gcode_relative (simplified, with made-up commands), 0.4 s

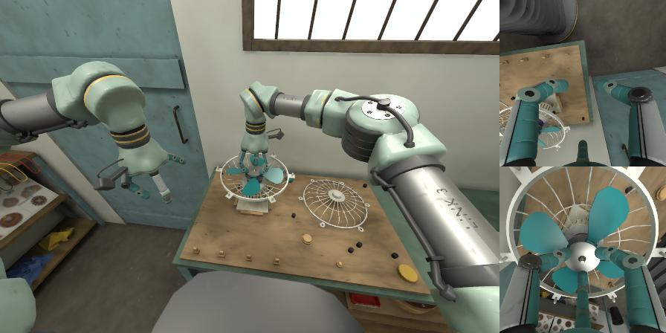R 567 57 203, 0 0 -100, -100 3 0, 42, tips 0 -28 146, 26 15 147, -25 14 147. L 363 278 270, 0 0 -100, -38 92 0, 102, tips 0 34 146, 29 -17 146, -95 -55 130. Base. Camera 111 14 593, 76 10 -64, 13 -99 0

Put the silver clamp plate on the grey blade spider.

T1 G91 G1 X0.0 Y0.0 Z0.0 A0.0 B0.0 C0.0 S52.2
T1 M100 (thumb) 0.0 -22.9 4.0
T1 M100 (index) 22.9 13.0 6.0
T1 M100 (middle) -24.0 13.0 6.0
T2 G91 G1 X0.0 Y0.0 Z0.0 A0.0 B0.0 C0.0 S102.0
